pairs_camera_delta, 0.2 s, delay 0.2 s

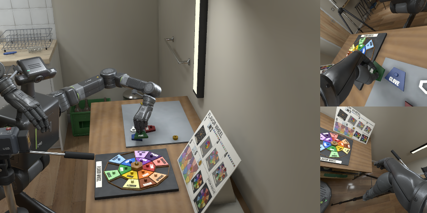R -454 64 1283, 1 90 44, 96 11 -25, 96, tips 15 -12 123, 21 106 124, 4 106 125, -13 107 122, -28 104 102. L -103 126 1867, 1 90 44, 50 -38 78, 2, tips 16 -34 124, 16 -58 126, 6 -45 63, -10 -43 56, -22 -42 51. Base. Camera 997, -1 -90 -43

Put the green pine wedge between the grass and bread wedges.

R: position x=+1 y=+0 z=+0 thumb thumb_x=+0 thumb_y=+0 thumb_z=+0 | L: position x=-34 y=+30 z=-63 rotation rx=-0.1 ry=+27.7 rz=+13.5 grip=-2 thumb thumb_x=+1 thumb_y=-5 thumb_z=-1 index index_x=+1 index_y=+6 index_z=-2 middle middle_x=+0 middle_y=+1 middle_z=+3 ring ring_x=+0 ring_y=+1 ring_z=+3 little little_x=+1 little_y=+1 little_z=+2 | base forward=+0 left=+0 turn_left=+0.0
